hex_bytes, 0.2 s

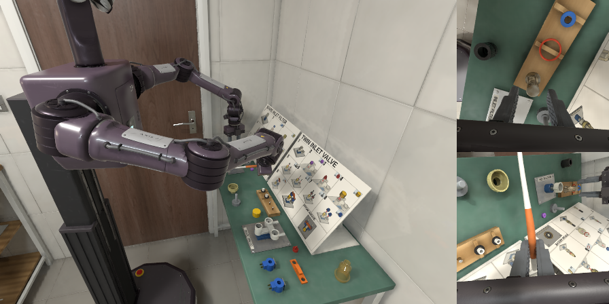R 129 526 821, -5 71 71, -6 -71 70, 9. L 33 611 1177, 0 100 0, 89 0 46, 40. Base. Camera 701, 0 49 87, 100 0 0

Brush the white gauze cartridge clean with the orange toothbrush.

800800800800800800FFF8077FF8A4800800800A22800800800
